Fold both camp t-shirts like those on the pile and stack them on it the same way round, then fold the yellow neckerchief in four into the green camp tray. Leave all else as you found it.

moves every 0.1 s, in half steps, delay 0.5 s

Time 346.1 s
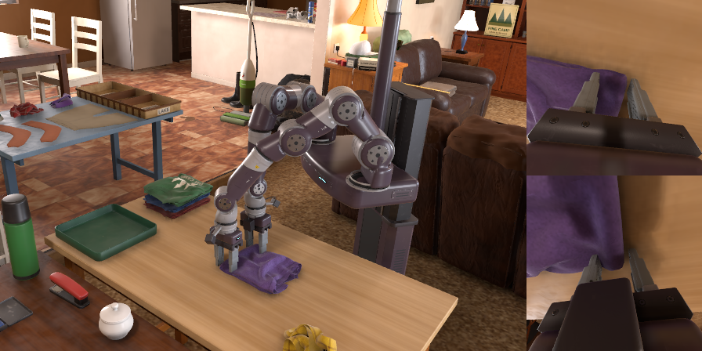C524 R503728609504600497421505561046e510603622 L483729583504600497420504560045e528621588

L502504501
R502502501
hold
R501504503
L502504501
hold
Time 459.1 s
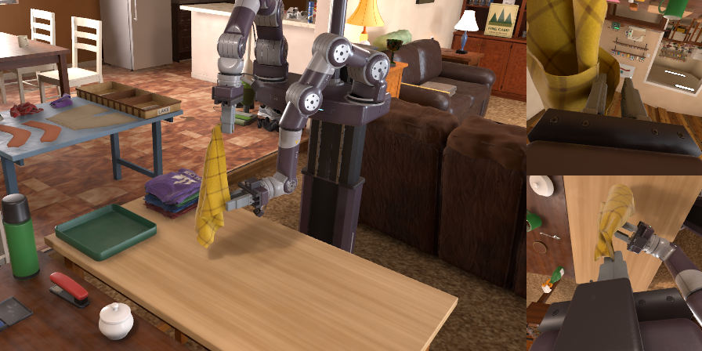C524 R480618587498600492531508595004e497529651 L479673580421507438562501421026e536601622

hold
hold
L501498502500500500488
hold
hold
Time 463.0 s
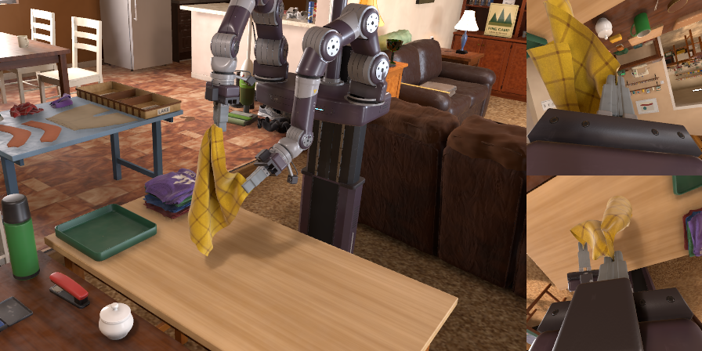C524 R474619591496599490431505573004e495528654 L494656572434552445539461416002e544560614

R492498509499470506500 L514474495500508480500
R492498509499470506500 L512472493500508480500
R493498510501470504500 L512472496500508480500
R493498510501470504500 L512472496500508480500
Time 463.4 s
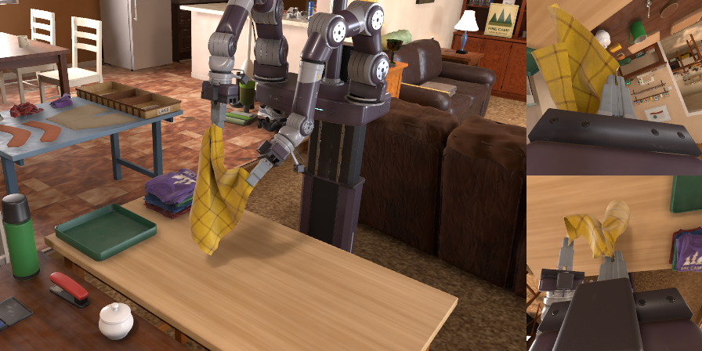C524 R472618592496599489416503555004e494527655 L497650570440561448529456415002e547550614

R492498509501470504500 L512472496501510482500
R492498509501470504500 L510474497503510480500
R493496508501470504500 L510474497503510480500
R493496508501470504500 L510474497501510482500
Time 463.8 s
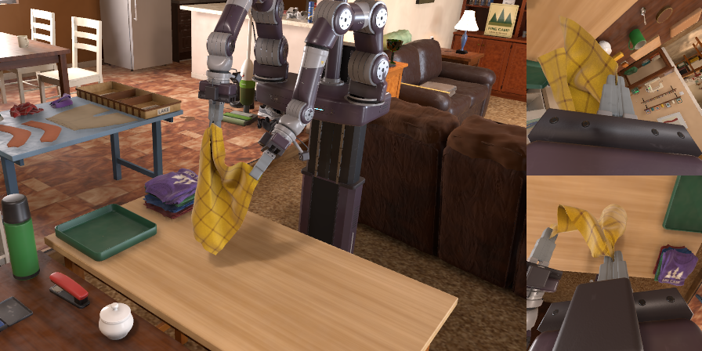C524 R470618594495599488406499534004e493526656 L500645569447570452516452414002e551542616

R492498509499470506500 L510476497502512483500
R492498509499470506500 L509476498502512483500
R492498509501470504500 L509476498502512483500
R493498508501470504500 L509476498502512483500
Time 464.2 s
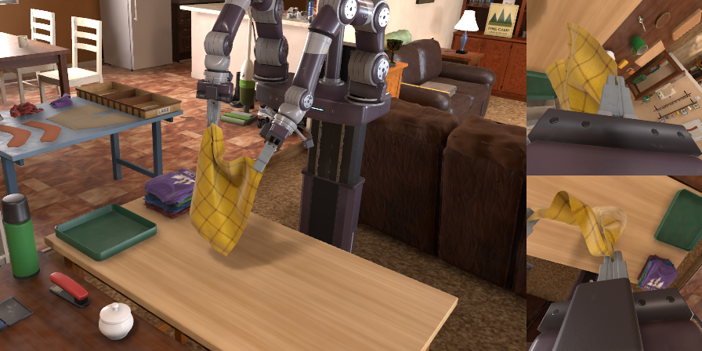C524 R468619595495599488401496511003e493526657 L502639568455578456503452412002e553535617

R494498509499470506500 L508476497504512482500
R494498509500470507500 L509476498505512484500
R492498509500470507500 L509476498504514485500
R492498509502470506500 L507478500504514485500
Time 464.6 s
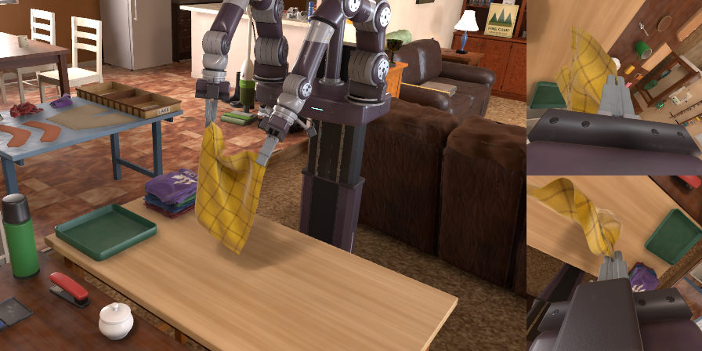C524 R466618597494599486401492485003e492525658 L504634567462585462487455412002e556529619

R492498509501470504500 L507478500504514485500
R492498509499470506500 L507478500506514485500
R494498509500470507500 L507478500506514485500
R494498509500470507500 L507478500505516486500
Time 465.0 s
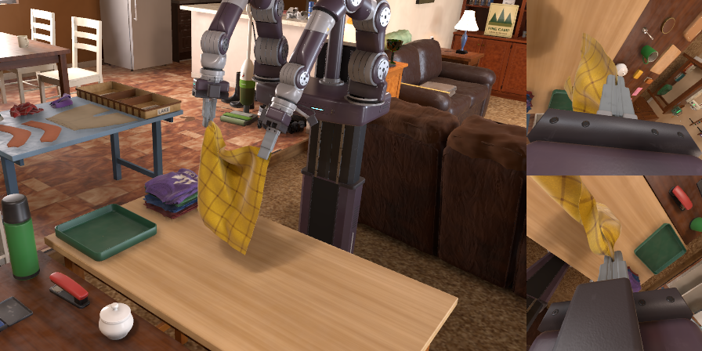C524 R464618598493599485408488463003e491524660 L506629566469590468473460412002e557526619

R493498508500470507500e499504508 L508478501505516486500e498496497
R492498509500470507500 L506478501506516488500e494494492
R493498510500470507500 L506478501506516488500
R493496508500474507500 L506480501506514488500
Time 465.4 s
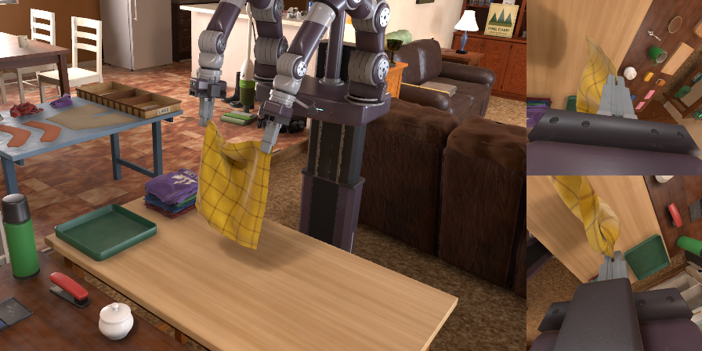C524 R462618599492598484418485445003e491524661 L507625566476594474461466414002e557524618

R496500505501484504500 L504488502504508492500
hold
hold
hold
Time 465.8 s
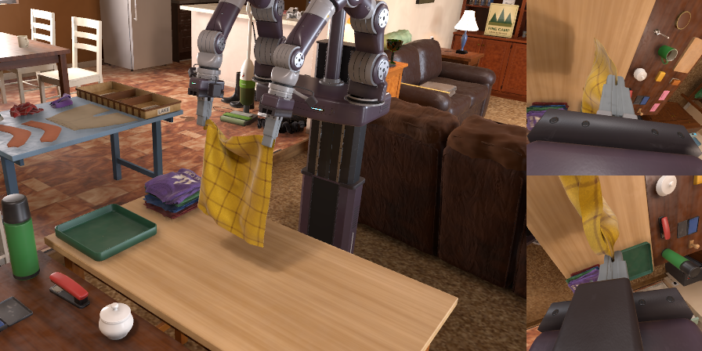C524 R460618601491598482434481427003e491524662 L508620566482597481448474419002e557523618

hold
hold
hold
hold
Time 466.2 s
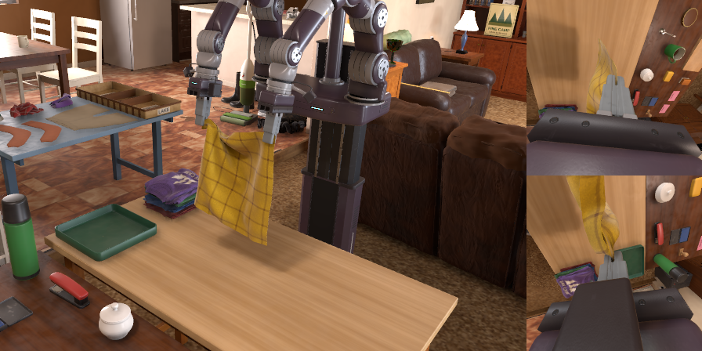C524 R459618601490598482442479421003e490523663 L509618566486598484443479421002e556522617

hold
hold
hold
hold
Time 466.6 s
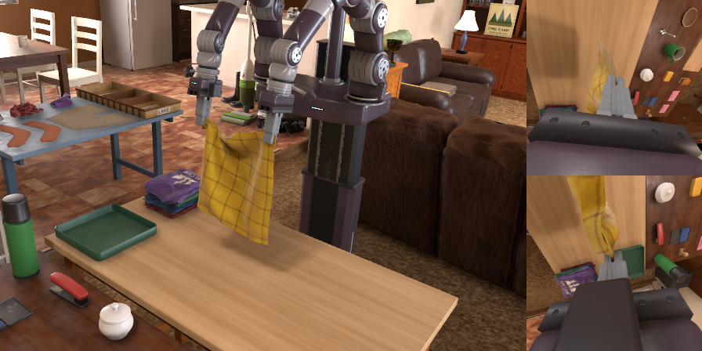C524 R459618601490598482442479421003e490523663 L509618566486598484443479421002e556522617

hold
hold
hold
hold
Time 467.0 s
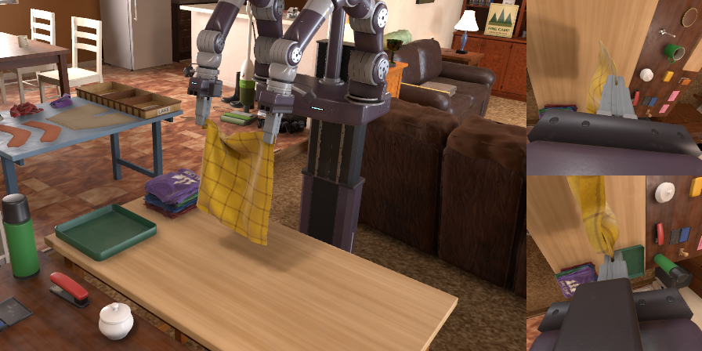C524 R459618601490598482442479421003e490523663 L509618566486598484443479421002e556522617

hold
hold
hold
hold
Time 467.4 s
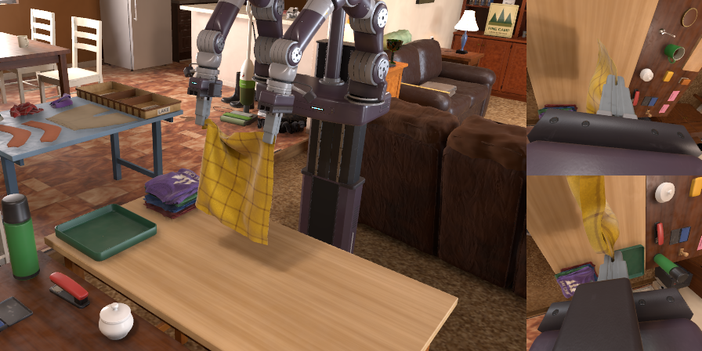C524 R459618601490598482442479421003e490523663 L509618566486598484443479421002e556522617

hold
hold
hold
hold
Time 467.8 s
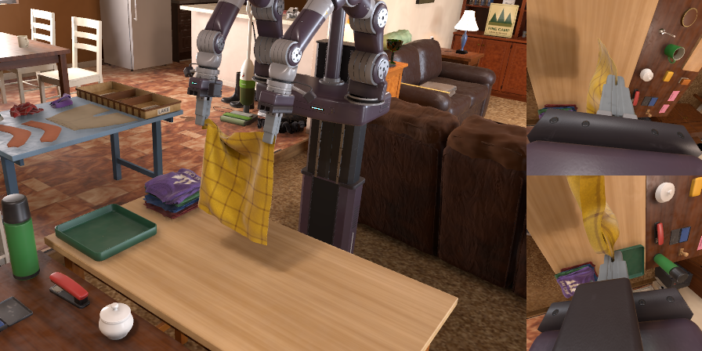C524 R459618601490598482442479421003e490523663 L509618566486598484443479421002e556522617

hold
R506512501493506500500 L498496504500504500500
R509528498487512502500 L495496506
R510532497484516502500 L492496509499506498500
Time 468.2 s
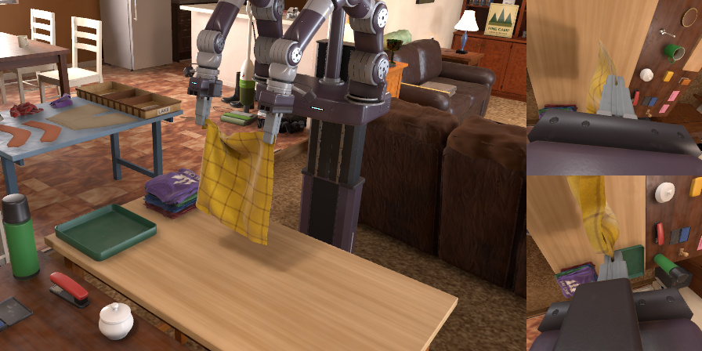C524 R459618601490598482442479421003e490523663 L509618566486598484443479421002e556522617

R512532496483516500500 L492496509499506498500
R509532496483516500500e504518499 L493498508500506500500e497500500
R509532496483516500500 L493498508502506499500
R510530497483514500500 L493496508502506499500
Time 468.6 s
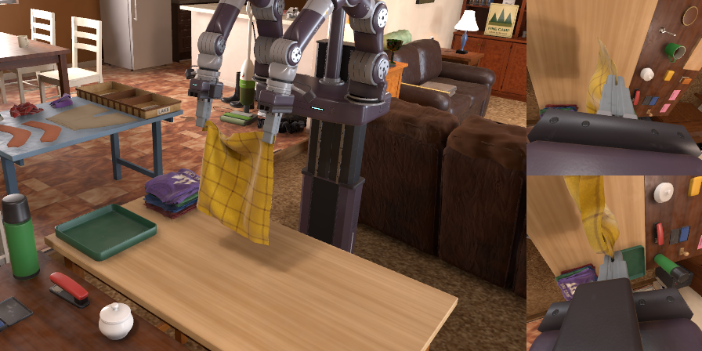C524 R460621601489597479440477424003e490523663 L508618566486598485442479422002e556522617

R510530497483514500500 L493496508500508500500
R510530497483514500500 L493498508499508498500
R510530497482514499500 L493498508499508498500
R510530497480514497500 L492496509500508500500
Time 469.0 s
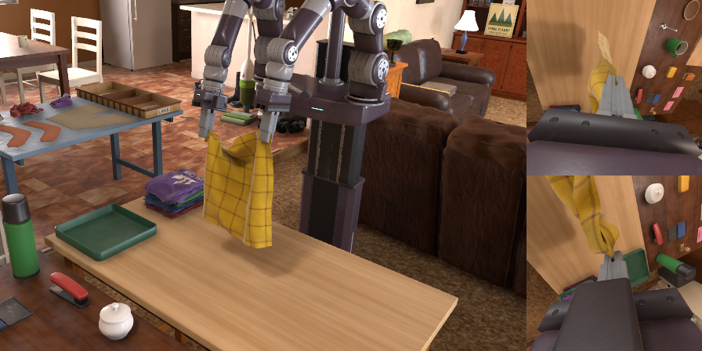C524 R462629600486594469431468435003e491526663 L506618567486598485438479424002e555522617

R510530497480514497500 L492496509500508500500
R509530498480514497500 L492496509500508497500
R509530498480514497510 L493496508500510497500
R510530500480512497504 L492496509499510498500
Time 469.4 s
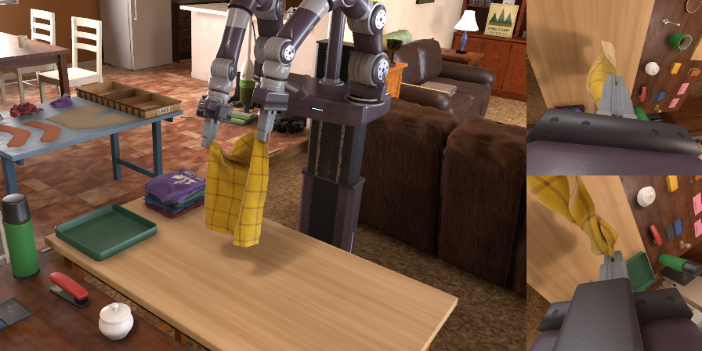C524 R463636598482589459425460448003e492530661 L505618568486598486434480428002e554522617

R511530502480512497503 L493496510500510500500
R514532505479512496500 L493496510502510499500
R515532506476512495512 L492498509500512497500
R514530509476512495500 L492498509499512498500
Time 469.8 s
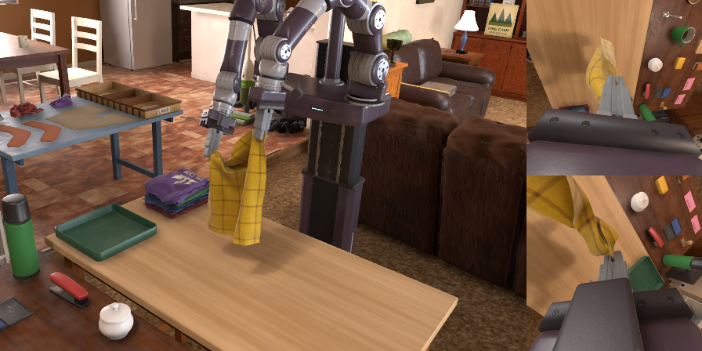C524 R465643597479583448419456462003e491535659 L502617570486598487429481432002e553523618

R516532511478512494509 L492496509499512498500
R517530512478510494500 L491496512499514498500
R517530512477510493507 L491496512500514497500
R518528514477510493500 L492496509500514497500
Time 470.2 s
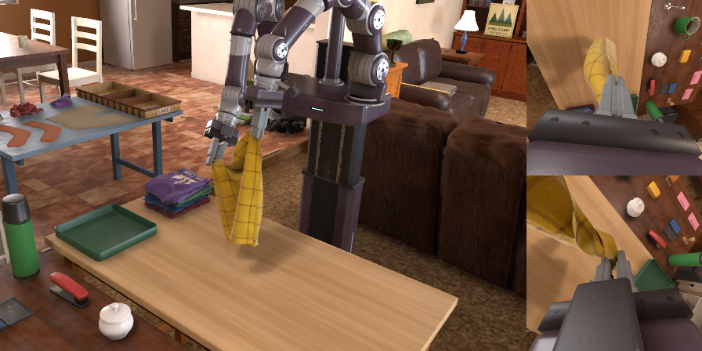C524 R467650597476575439414454477022e491542656 L500617571486598488424482438002e552523618

R518526514477508493504 L492496509499514498500
R518526514477506493500e506554501 L492498509499512498500e498498501
R518524514480506493500 L493496508499512498500
R516522515481506492500 L494496509500512497500
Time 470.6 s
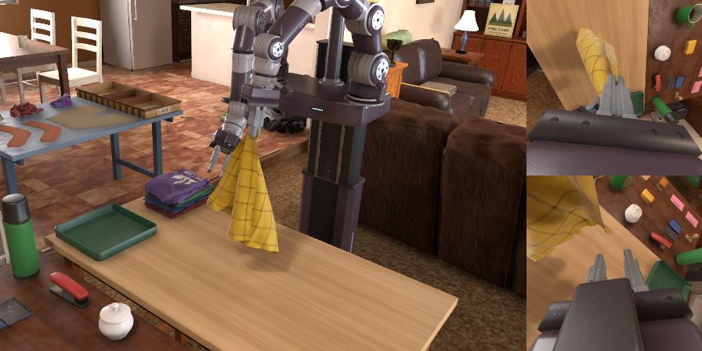C524 R471659599473564428410456495038e492554653 L498616573487599489417483447002e551523618

R516520515480506490500 L494496509500512497500
R518518514480506490500 L493496508499512498500
R519518516482504489500 L493496508499512498500
R519520518482504489500 L493496508500512500500
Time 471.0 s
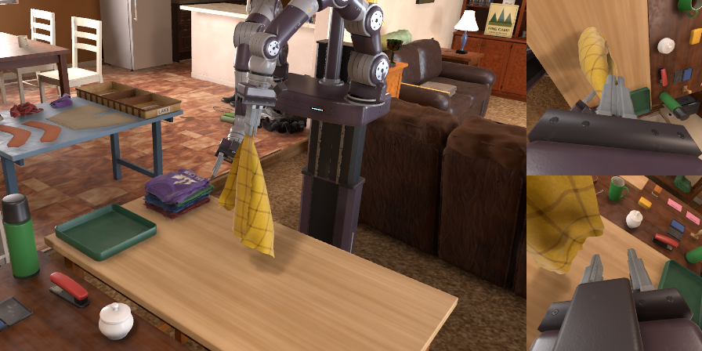C524 R474664601472554420408461506042e492563652 L496616574487599489413484454002e550523619

R519518518482504489500 L495498506500512500500
R522516519484502489500 L495498506499512498500
R522516519484502489497 L496496508499512498500
R520516520483502488500 L496496508499512498500
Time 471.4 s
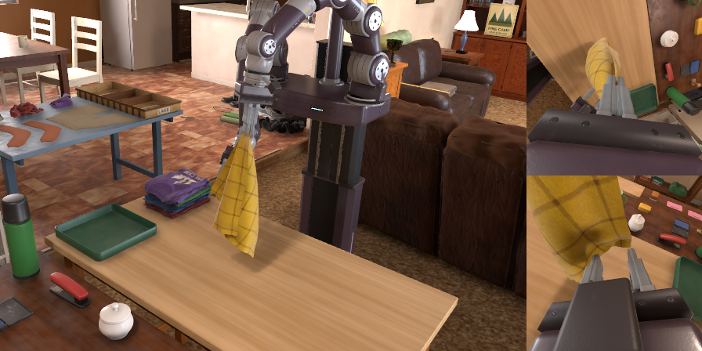C524 R477669604472544415406469515042e494574652 L494616576488599490408485463002e549524619

R521514521483500488500 L495496506499512498500
R523512523483500488500 L493496508499510498500
R523512523485500486494 L495496506500510500500
R523512523485500486500 L496496505500512500500
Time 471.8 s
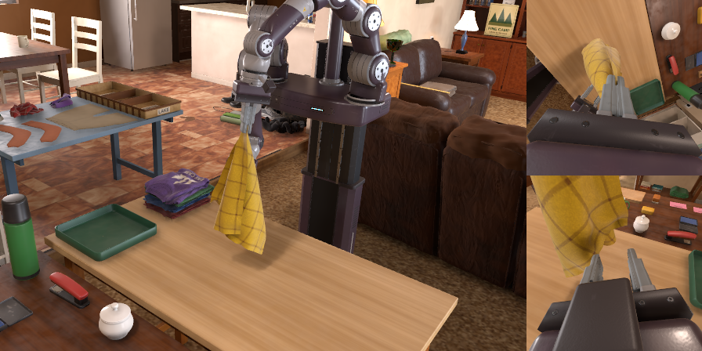C524 R482673607473535410404480521041e496584653 L493615577488599491405486471002e548524619

R521510521486500488500 L498496507499512498500
R514504515 L499498506
hold
hold
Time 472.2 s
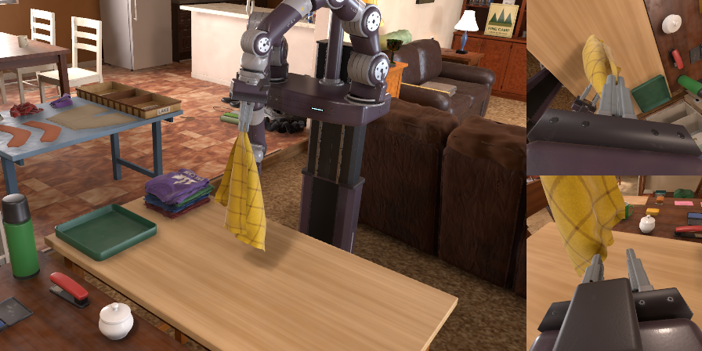C524 R486676612475526407403492524033e498593655 L491615578489599491403487479002e547524620

hold
hold
R503498500499500498500
R503500500
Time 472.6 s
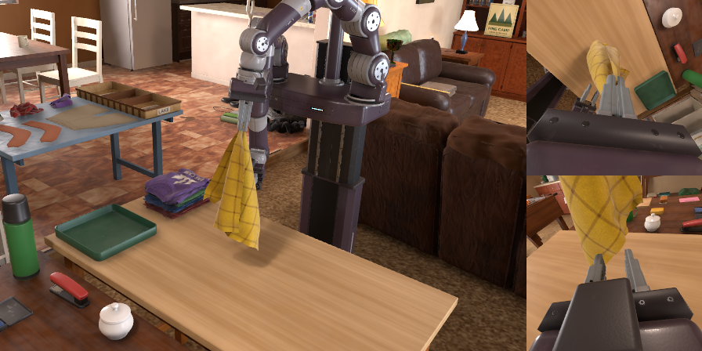C524 R489678615477521405403501524033e500600657 L490615579489599492402488485002e546524620

hold
hold
hold
hold
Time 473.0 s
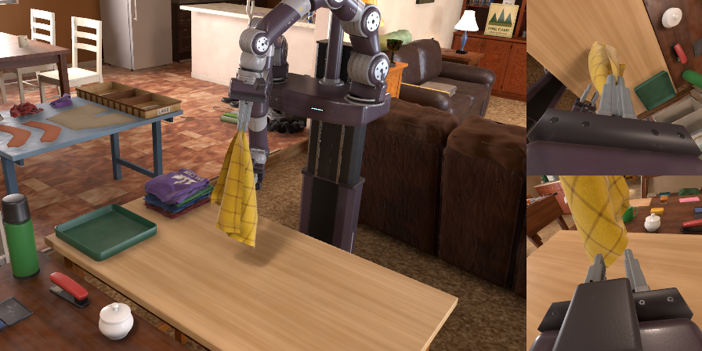C524 R489678615477521405403502524033e500600657 L490615579489599492402488485002e546524620

hold
hold
hold
hold
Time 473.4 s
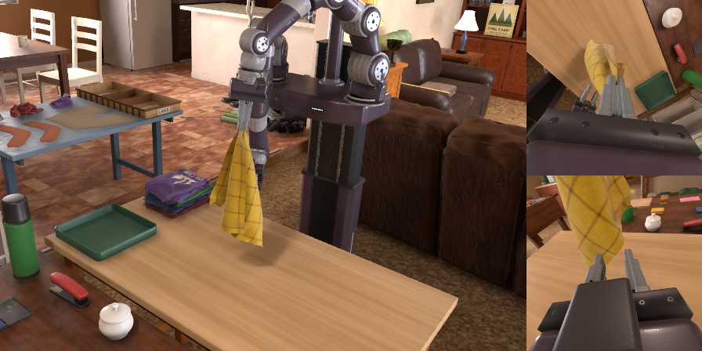C524 R489679615477521405403502524033e501600657 L490615579489599492402488485002e546524620

hold
hold
hold
hold
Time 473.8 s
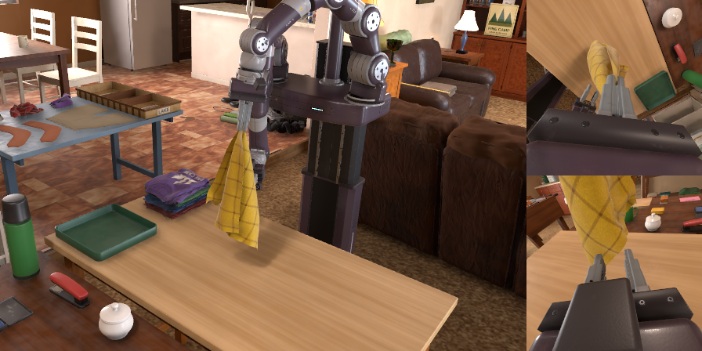C524 R489679615477521405403502524033e501600657 L490615579489599492402488485002e546524620

hold
hold
hold
hold
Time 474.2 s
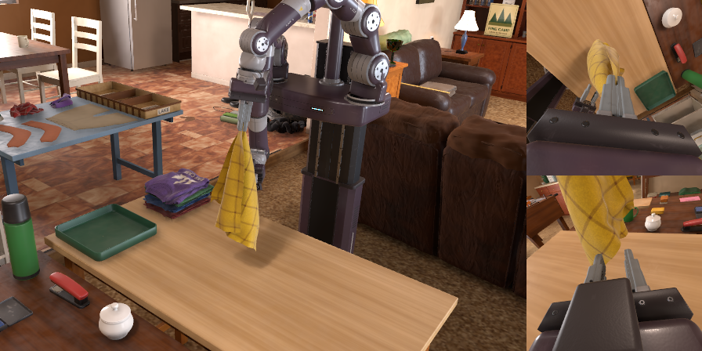C524 R489679615477521405403502524033e501600657 L490615579489599492402488485002e546524620

hold
hold
hold
hold
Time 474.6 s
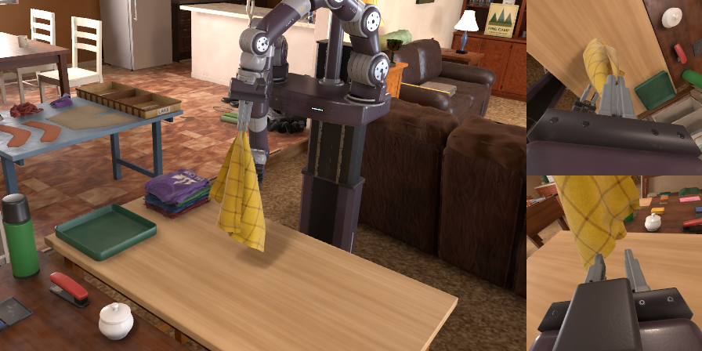C524 R489679615477521405403502524033e501600657 L490615579489599492402488485002e546524620

hold
hold
hold
hold
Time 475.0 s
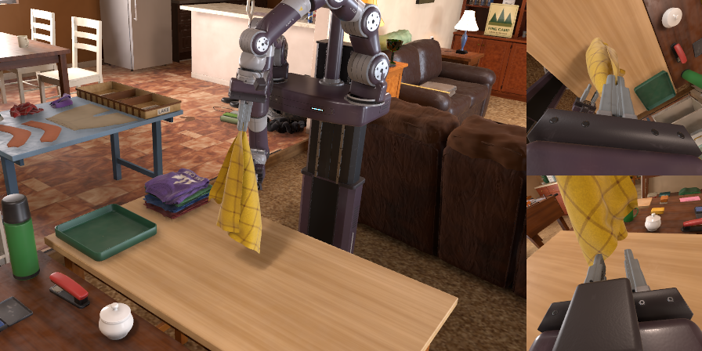C524 R489679615477521405403502524033e501600657 L490615579489599492402488485002e546524620

hold
hold
hold
hold
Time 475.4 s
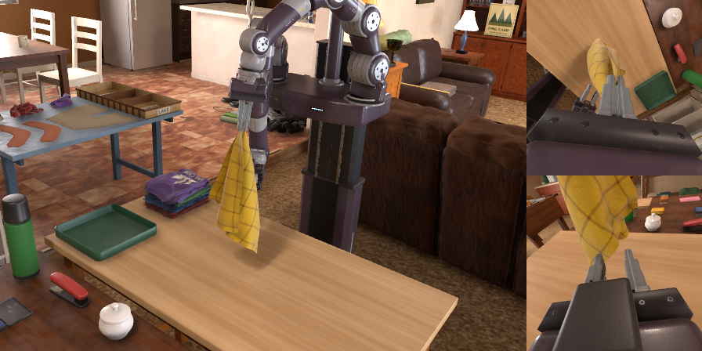C524 R489679615477521405403502524033e501600657 L490615579489599492402488485002e546524620

hold
hold
hold
hold
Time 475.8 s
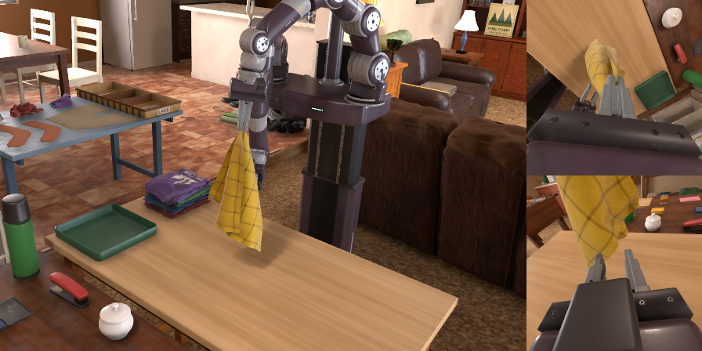C524 R489679615477521405403502524033e501600657 L490615579489599492402488485002e546524620

hold
hold
hold
hold
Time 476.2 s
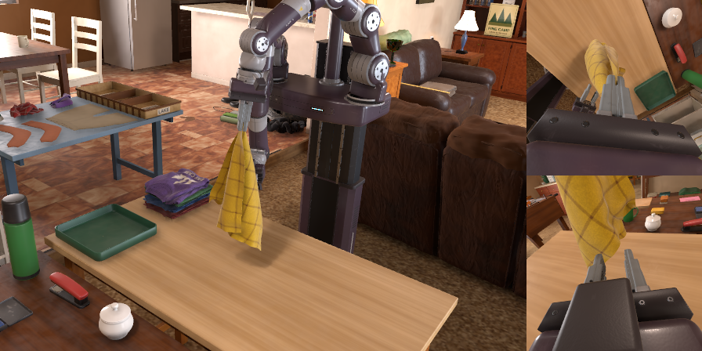C524 R489679615477521405403502524033e501600657 L490615579489599492402488485002e546524620

hold
hold
hold
hold
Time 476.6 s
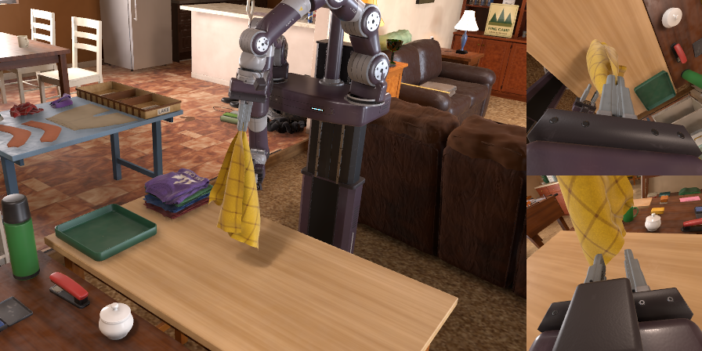C524 R489679615477521405403502524033e501600657 L490615579489599492402488485002e546524620

hold
hold
hold
hold
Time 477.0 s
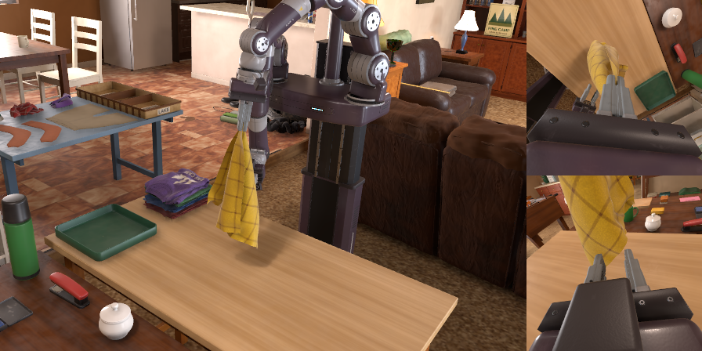C524 R489679615477521405403502524033e501600657 L490615579489599492402488485002e546524620

hold
hold
L497498502501486502500
R500496503498500501500 L494498502504470505500
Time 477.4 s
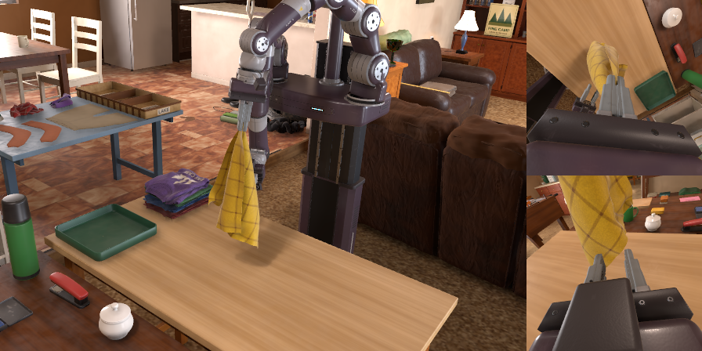C524 R489679615477521405403502524033e501600657 L490615579489599492402488485002e546524620

R501496504 L494498502504464505500
L494498502504464505500
R501498504497500500500 L494498502504464505500
R501496504 L494498502504464505500
L494498502504464505500
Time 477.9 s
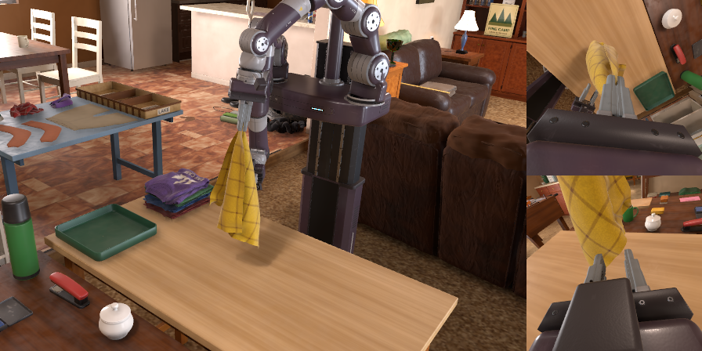C524 R489679615477521405403502524033e501600657 L490615579489599492403487481002e546525620

R502496503497500500500 L494496502504464505500
L494496502504464505500
R501496504 L494498502505464504500
R501496504 L494500502506464505500
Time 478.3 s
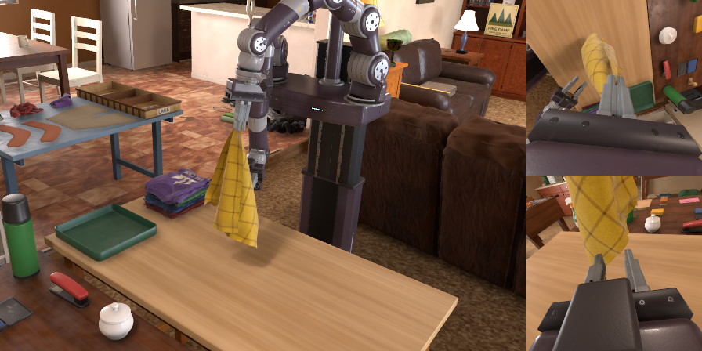C524 R489678616477519405403502524033e500601657 L488615579488599491414485452002e545525620

R502498503497500500500 L494500502505464506500
R502498503 L494498502504462505500
R502496503 L494498502504462505500
R501496504 L494498502504464505500
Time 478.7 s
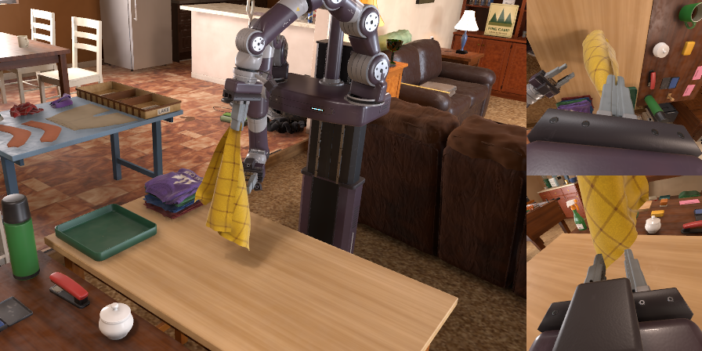C524 R489678616477518404403502524033e500601657 L487615579487599490429484432002e545525620

R501496504497500500500 L494498502506466505500
L493498500506466505500
R502496503 L493498500504464505500
R502496503498500501500 L494498502504464505500
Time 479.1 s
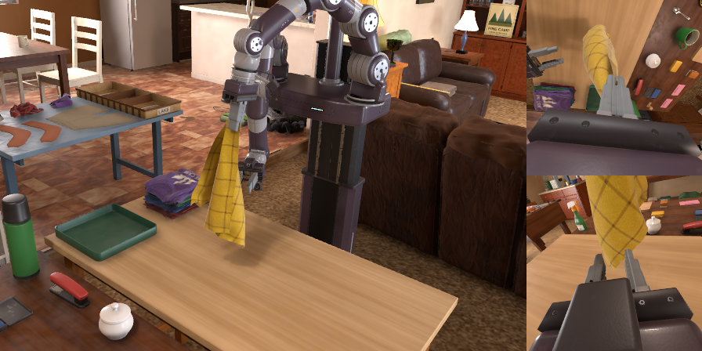C524 R489677617477517404403503524033e500602658 L485615579486599490451485414002e544526620

R502498503497500500500 L495498504505464506500
R502498503 L495498504506464505500
R501496504 L494498502506464505500
R501496504498500501500 L491498502505464506500
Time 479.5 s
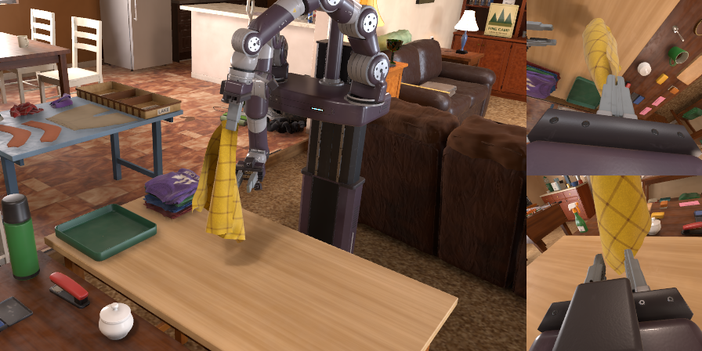C524 R489677617477516404403503524033e500602658 L483615578485598490477487404002e543527619

R502496503497500500500 L491496502505464506500
R502498503 L494496502506464505500
R501498504500500500497 L495498504506464505500
R501498504498500501497 L494500502504464505500
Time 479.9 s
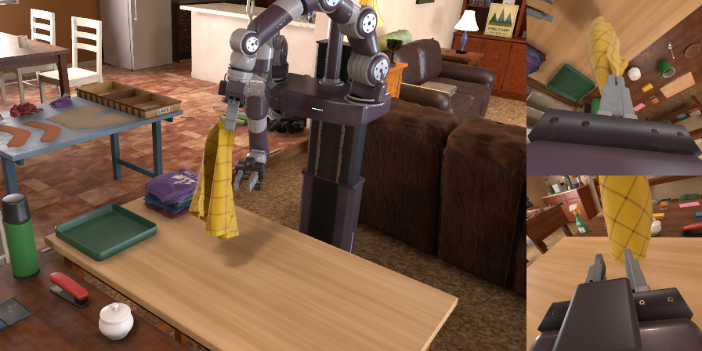C524 R490677617477515404403504524033e500602658 L482615579485598490505490401002e542527619

R502496503497500500500 L494498502504464505500
R502496503 L494498502506466505500
L494498502506466505500
R502498503 L496498501505464506500
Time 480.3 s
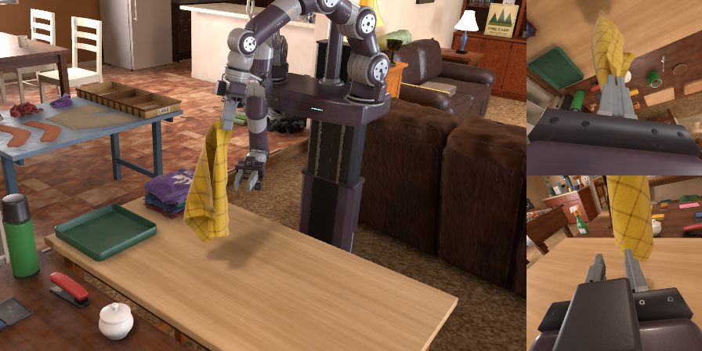C524 R490676618477514404403504524033e500602659 L479614578484598490532495405002e541528619

R502498503497500500500 L496498501505464506500
R501496504 L494498502506464505500
R501496504 L494498502506464505500
L494498502505464506500
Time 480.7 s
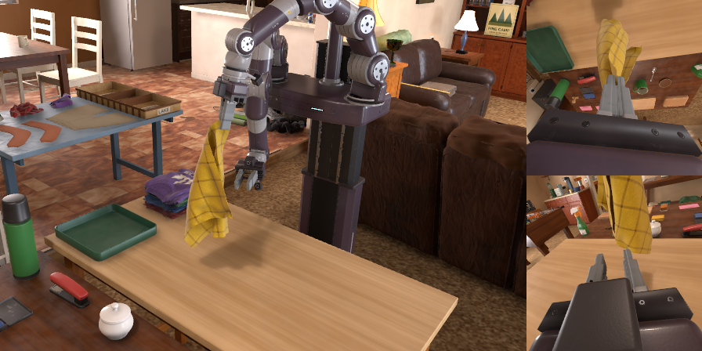C524 R490676618477513403403505524030e500603659 L478615579483598489557501418002e540529619

R502498503497500500500 L494498502505464506500
L494498502508466507500
R502496503 L494498502508466507500
R502496503 L494498502506464505500
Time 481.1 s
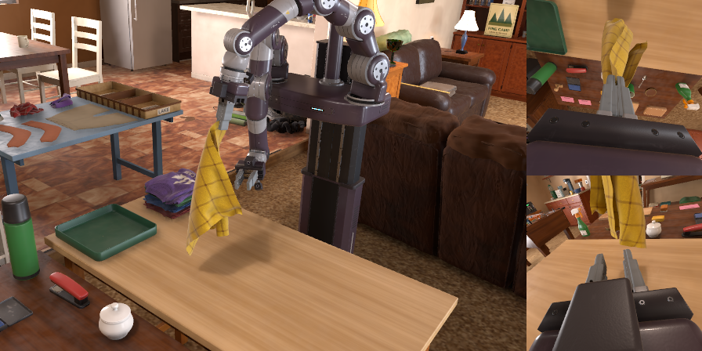C524 R490676619477512403403505524030e500603659 L476615578483598489577506437002e540529619

R502498503 L494498502506464505500
R502498503497500500500 L494498502505464506500
R502496503 L494498502505464506500
R502496503 L494498502508466507500
